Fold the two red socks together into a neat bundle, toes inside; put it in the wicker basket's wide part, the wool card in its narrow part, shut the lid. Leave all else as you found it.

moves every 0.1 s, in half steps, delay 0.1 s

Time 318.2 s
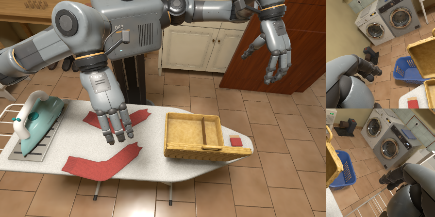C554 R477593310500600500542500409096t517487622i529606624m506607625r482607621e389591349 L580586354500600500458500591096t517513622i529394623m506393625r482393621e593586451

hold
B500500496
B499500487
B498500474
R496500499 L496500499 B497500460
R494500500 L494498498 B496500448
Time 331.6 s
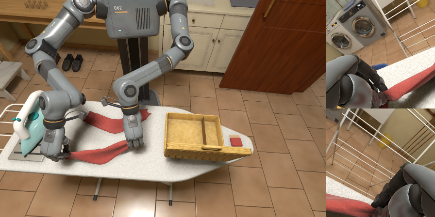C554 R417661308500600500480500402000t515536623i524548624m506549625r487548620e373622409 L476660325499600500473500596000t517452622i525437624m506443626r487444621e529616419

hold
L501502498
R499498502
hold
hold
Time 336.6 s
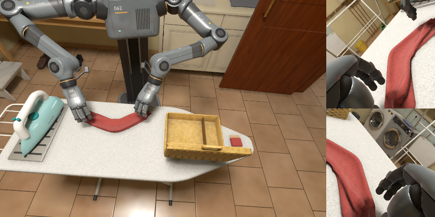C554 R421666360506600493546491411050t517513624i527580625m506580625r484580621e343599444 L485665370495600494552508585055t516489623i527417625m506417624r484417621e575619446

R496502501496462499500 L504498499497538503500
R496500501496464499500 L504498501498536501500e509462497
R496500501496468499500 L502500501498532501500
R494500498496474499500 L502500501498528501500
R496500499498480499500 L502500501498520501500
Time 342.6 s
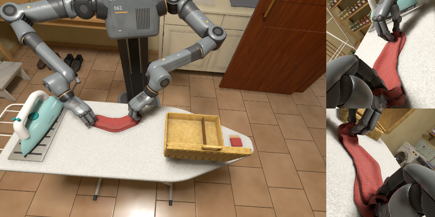C554 R425678357519597485576476440000t517545620i525559624m506558624r487553621e344602441 L476667363499600500582501557000t516456621i525441624m506442624r487446621e566610433

L446460471518510476500i498522490r500501500
L440482469513520477500
Rm500488495r500499500 L437504468513526479500t506471483
L434522469510528482500
L441532476507524485500m500511495
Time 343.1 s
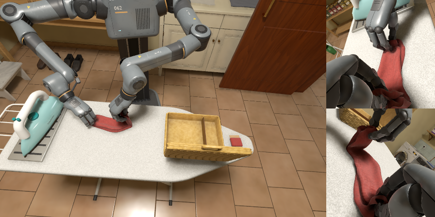C554 R425678357519597485576476440000t517545620i525558625m506558624r487552621e344602441 L462663357520598510588478542000t516456621i525442624m506442624r487447621e545603420

L451536483504520489500
Rt505529484 L466532488502516492500
L476526490502512494500
L485516493t505475487i499518492m500509496r500498500
Ri498477489 L493506496500502500500t502494497i500505498m500500499r499491501
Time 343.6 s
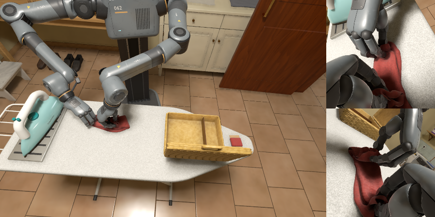C554 R425678357519597485576476440000t517545621i525559625m506558624r487552621e344602441 L452670353530595509591468527000t516456621i525442624m506442624r487447621e523605416

Lt501514502i501492500m500491500r499489500
Ri498476489 Lt500520503i501489501m500489501r499486500
Lt500523503i501487501m500488501
L501502498t500513501i501493500m500495500r499493500
Rr500499500 Lt500504500i500498500r500497500
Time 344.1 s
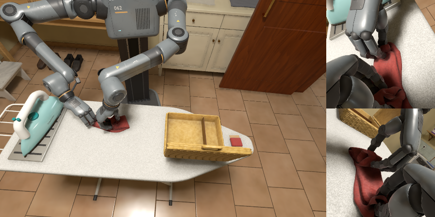C554 R425678357519597485576476440000t517545621i525559625m506558625r487552621e344602441 L452670353530595509591469527032t517478624i526429625m506429625r485431621e522605416

Lt500498500i500502500m500502500r500499500
Rt505529483 L499488498499500504500t500503500i500496500m500496500r500495500e509488499
L495464496496500511500t500501500i500499500m500498500r500498500
L504444495494500521500t500505500i501495500m500494500r500495500
L520436498491498531500t500509500i501491500m500491500r499491500
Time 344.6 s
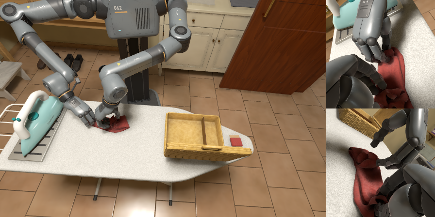C554 R425678357519597485576475440000t517545621i525559625m506558625r487551621e344602441 L451663353522597506593477528036t517479624i526427625m506427624r485427621e527603416

L537444501490488526500t500515500i501486500m500486500r499486500
L550464501493474515500t500518500i502483500m500483500r499484500
Rm500488494 L556480500498464506500t500518500i502482500m500482500r498483500
L561486500499462504500t500513500r499488500
L563488498497462503500e565486528
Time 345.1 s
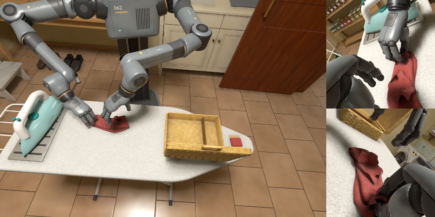C554 R425678357519597485576475440000t517545621i525558625m506558624r487551621e344602441 L462654353507600503588492547080t517501624i528405625m506405625r483405622e546603420

L565488499497462503500e562486531
L565488499499462504500
L565488499499462504500
L559488499497466503500
L551492499497470503500
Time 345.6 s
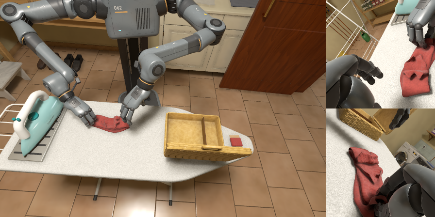C554 R425678357519597485576476440000t517545621i525558625m506558624r487551621e344602441 L479650353502600502566497575088t517506624i528401625m506401624r483402621e562600428

L540494500499476502500
L530496499499482502500
L518496497
L507500498500498500500
L501502498
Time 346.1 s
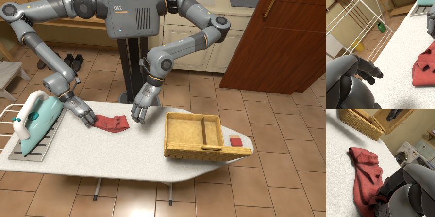C554 R425678357519597485576476440000t517545621i525558625m506558624r487551621e344602441 L487648354500600500553500585088t517506624i528401625m506401624r483402621e569601434

L499502498
hold
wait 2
L499502496
hold
L501502496
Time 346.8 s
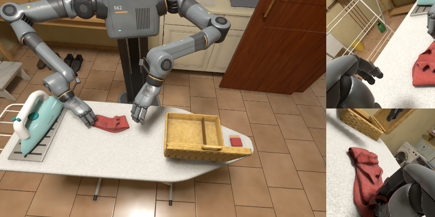C554 R425678357519597485576476440000t517545621i525558625m506558624r487551621e344602441 L487648353500600500553500585088t517506624i528401625m506401624r483402621e568601434

L501502496
hold
R501506498 L505502497500498500500
R506492495506500508500 L529502494500494500500
R515474492512500514500 L557500490500492500500
R526456489517502520500 L583500488502488501500
R535444490520502525500 L600500487500484500500e536486538
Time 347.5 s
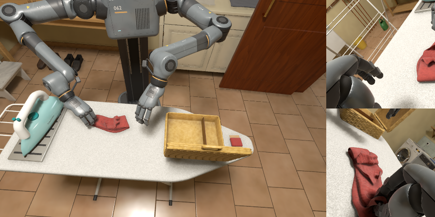C554 R426674356512599491577485439000t517545621i525558625m506558624r487551621e346602437 L495649352500600500549500587088t517506624i528401625m506401624r483402621e573600438

R542440492518500524500 L604498488500484500500
R548446494514498521500 L602498487500484500500
R550462492513492519500 L603498485500484500500
R552476495512486516500 L601500485501484498500
R553484497510478516500 L601500485501484498500
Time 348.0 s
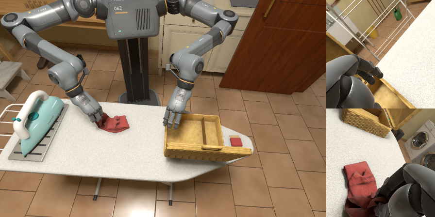C554 R437662354494600505580508440000t517545621i525558625m506558624r487551621e352606425 L520648348500600500536500593088t517506624i528401625m506401624r483402621e580598446

R555492498508472515500 L604498488500484500500e517486526
R555500498509470513500 L604498488500484500500
R556508500509470513500 L605498486500484500500
R560518504506472514500 L603500485500484500500
R561526506502474513500 L603498485498484499500
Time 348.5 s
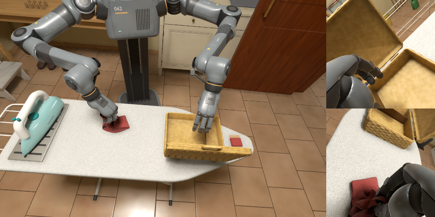C554 R452661354477597510590525465000t517545621i524558625m506558624r487551621e370613407 L551648343500600501520499598088t517506624i528401625m506401624r483402621e584596453

R554528508501478511500 L602498487500484500500
R544528507501482509500e545506476 L602498487500484500500
R532522506502486507500 L602498487500484500500
R520514504501492504500t505528484i498477490m500488495r500501500 L598506486501484498500
R510508503t503516492i499486494m500495497r499506500 L588528485501484498500
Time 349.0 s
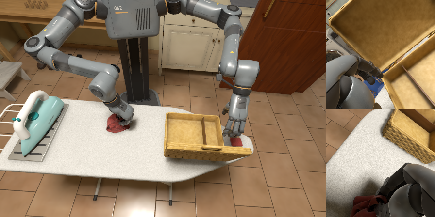C554 R464667355466594507592534482000t517545621i524558625m506558624r487551621e382615401 L579648339499600501505499600088t517506624i528401625m506401624r483402621e584596452

R504496499501498498500t501502499i500494498m500498499r499507500 L570550484498488499500
R504474499501500490500t500485503i501507500m500508500r499513500 L540566487e486522483
R504452499504500480500t500489503i500502500m500502500r500505500 L513568491
R490440499504502472500t500483503i501508500m500508501r499507500 L499554496
R475440494503506470500t500486501i501510500m500510501r499509500 L497540497
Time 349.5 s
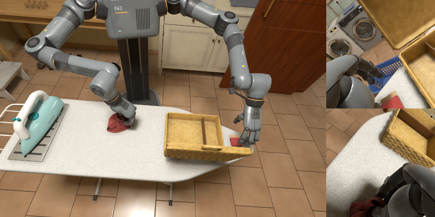C554 R466661355475597508595526483011t517534623i525562625m506562624r486562621e378614403 L592662335499600500499500600088t517506624i528401625m506401624r483402621e580602447

R471458493500518479500t500484500i501515500m500515500r499514500 L499518498
R475482492497528491500t500484499i502517500m500516499r499512500 L498504499
R478494491495534496500t500483500i502517500m500517500r499517500
R476496490495536496500t500482500i502517500m500518500r498519500
R471496491493536496500t500482500i502517500m500518500r498518500
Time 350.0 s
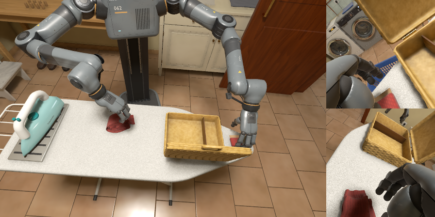C554 R459654353491599509592512462058t517510624i527584625m506584625r484582621e367612409 L591666334500600500499500600088t517506624i528401625m506401624r483402621e580604447

R469498491493536496500t500486500i501514500m500514500r499514499
R470498489495536496500r499509500
R470498489495536496500
R472498489493534496500r500502500
R471498491492534498500t500499500
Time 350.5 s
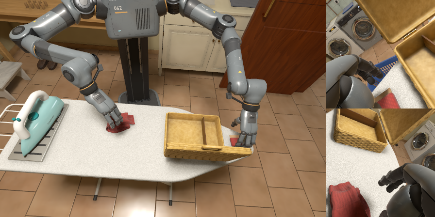C554 R452653350497600505576506435091t517493624i529601625m506601625r483601621e361611415 L591666335500600500499500600088t517506624i528401625m506401624r483402621e580604447

R475498492494530498500
R480498492497524497500
R485500493497518497500
R489500495496514499500
R494500498
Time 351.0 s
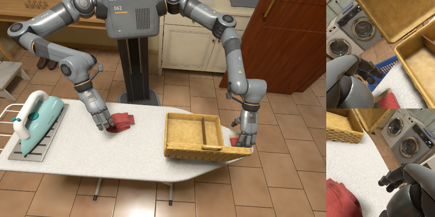C554 R446653348500600501557501418092t517492623i529601625m506601625r483601621e357611419 L591666335500600500499500600088t517506624i528401625m506401624r483402621e580604447

hold
hold
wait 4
L499498502
hold
hold
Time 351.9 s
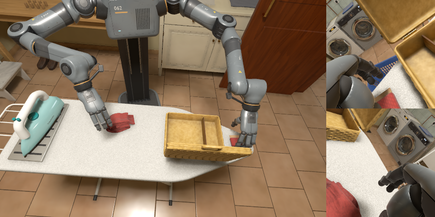C554 R446653348500600500554500416092t517492623i529601625m506601625r483601621e357611420 L591666335500600500499500600088t517506624i528401625m506401624r483402621e580604447

L499500502
R505506504500506500500 L500504500
R516514509500516500500 L502510499
R529522513502524501500 L501518496
R541526517500530500500 L503522497500502500500
R544530520500536500500 L503524497500504500500
